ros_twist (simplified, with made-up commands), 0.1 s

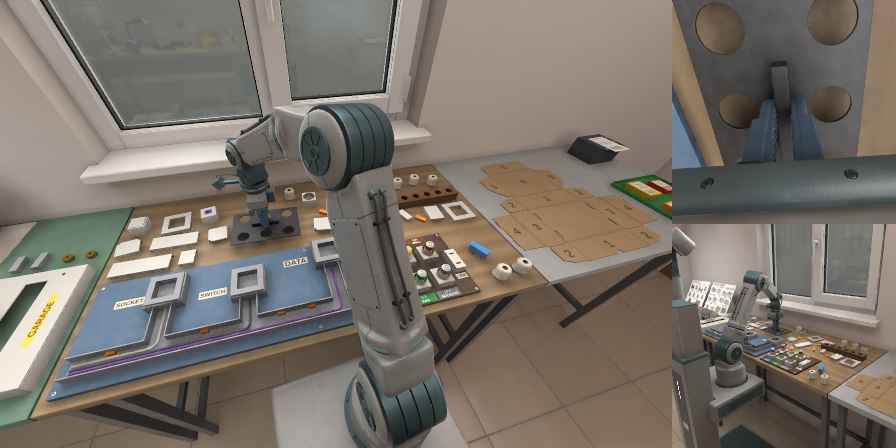R 568 160 42, -1 0 -100, 99 -11 -1, 11. Base. Camera 1 125 550, 68 -22 -70, -31 -95 0

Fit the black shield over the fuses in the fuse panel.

twist: {linear: {x: -0.089, y: -0.109, z: 0.139}, angular: {x: 0.00, y: 0.00, z: 0.05}}
gripper: {position: 0.000}
cmd_vel: {linear: {x: 0.000, y: 0.000}, angular: {z: 0.00}}
